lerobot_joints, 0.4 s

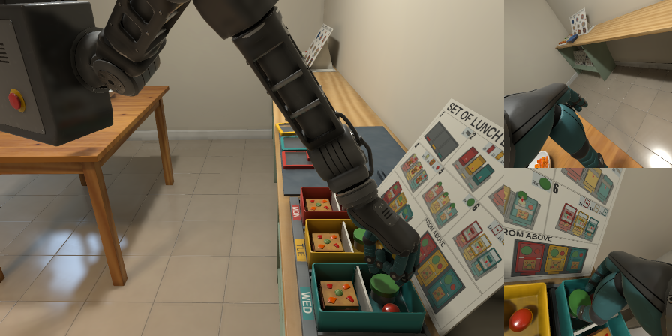R joints 31 134 -98 109 54 -30 121, 37 -786 66, 0 -1 -100, -23 -97 1, 16, tips 15 25 124, 15 69 126, 7 44 73, -10 40 66. L joints 63 112 -54 141 82 -58 39, 380 382 238, 0 0 -100, -100 0 0, 96, tips 15 12 123, 21 -106 124, 4 -106 125, -13 -107 122. Torso joints 320. Base. Camera -469 -824 495, 77 45 -44, 49 -87 -3
{"right_j1.pos": 30.7, "right_j2.pos": 133.7, "right_j3.pos": -98.0, "right_j4.pos": 108.5, "right_j5.pos": 53.5, "right_j6.pos": -29.8, "right_j7.pos": 120.5, "right_grip.pos": 17, "right_thumb_x.pos": 15.0, "right_thumb_y.pos": 24.9, "right_thumb_z.pos": 124.1, "right_index_x.pos": 15.4, "right_index_y.pos": 68.6, "right_index_z.pos": 125.5, "right_middle_x.pos": 6.7, "right_middle_y.pos": 43.8, "right_middle_z.pos": 72.6, "right_ring_x.pos": -10.0, "right_ring_y.pos": 40.2, "right_ring_z.pos": 65.9, "left_j1.pos": 62.9, "left_j2.pos": 111.6, "left_j3.pos": -54.4, "left_j4.pos": 140.9, "left_j5.pos": 81.7, "left_j6.pos": -58.3, "left_j7.pos": 38.9, "left_grip.pos": 100, "left_thumb_x.pos": 15.0, "left_thumb_y.pos": 12.0, "left_thumb_z.pos": 123.1, "left_index_x.pos": 21.1, "left_index_y.pos": -105.7, "left_index_z.pos": 124.2, "left_middle_x.pos": 4.0, "left_middle_y.pos": -106.2, "left_middle_z.pos": 125.3, "left_ring_x.pos": -12.5, "left_ring_y.pos": -106.9, "left_ring_z.pos": 121.5, "t1.pos": 319.8, "forward.pos": 0.0, "left.pos": 0.0, "turn_left.pos": 0.0}

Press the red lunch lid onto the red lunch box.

{"right_j1.pos": 28.4, "right_j2.pos": 136.3, "right_j3.pos": -96.1, "right_j4.pos": 109.4, "right_j5.pos": 57.7, "right_j6.pos": -28.7, "right_j7.pos": 117.2, "right_grip.pos": 17, "right_thumb_x.pos": 15.1, "right_thumb_y.pos": 24.6, "right_thumb_z.pos": 124.1, "right_index_x.pos": 15.3, "right_index_y.pos": 68.9, "right_index_z.pos": 125.5, "right_middle_x.pos": 5.7, "right_middle_y.pos": 43.8, "right_middle_z.pos": 74.1, "right_ring_x.pos": -10.1, "right_ring_y.pos": 40.2, "right_ring_z.pos": 66.0, "left_j1.pos": 62.9, "left_j2.pos": 111.6, "left_j3.pos": -54.5, "left_j4.pos": 141.0, "left_j5.pos": 81.7, "left_j6.pos": -58.2, "left_j7.pos": 38.9, "left_grip.pos": 100, "left_thumb_x.pos": 15.0, "left_thumb_y.pos": 12.0, "left_thumb_z.pos": 123.1, "left_index_x.pos": 21.1, "left_index_y.pos": -105.6, "left_index_z.pos": 124.2, "left_middle_x.pos": 4.0, "left_middle_y.pos": -106.2, "left_middle_z.pos": 125.3, "left_ring_x.pos": -12.6, "left_ring_y.pos": -106.9, "left_ring_z.pos": 121.5, "t1.pos": 319.8, "forward.pos": 0.1, "left.pos": 0.0, "turn_left.pos": 0.0}
